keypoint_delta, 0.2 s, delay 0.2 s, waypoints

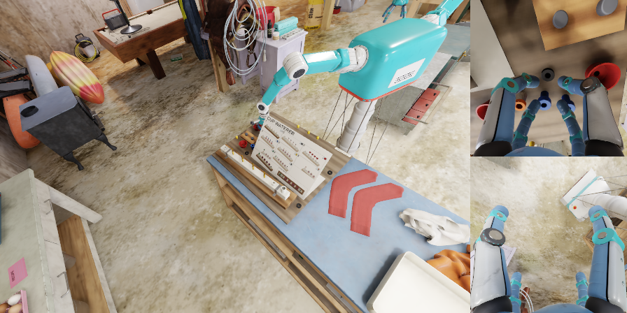R 982 593 1535, -1 100 0, -91 -1 -41, 126, tips 0 -73 123, 72 0 123, 0 72 123, -72 0 123. L 70 948 965, 0 100 1, -95 -1 32, 38, tips 0 26 123, 26 0 123, 0 -26 123, -26 0 123. Base. Camera 1849, -11 78 62, 99 14 0

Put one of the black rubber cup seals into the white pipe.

R499500500502499501502501500t500500500i500500500m500500500r500500500 L500516499500500500499500499t500500500i500500500m500500501r500500500 B500500500
